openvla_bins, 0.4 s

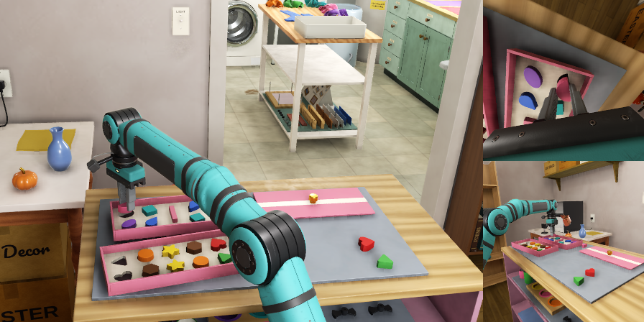R -305 114 1549, -4 90 44, -70 -34 62, 24. Base. Camera 852, 4 -90 -44

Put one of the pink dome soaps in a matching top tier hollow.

128 130 129 128 127 128 35 128 128 128
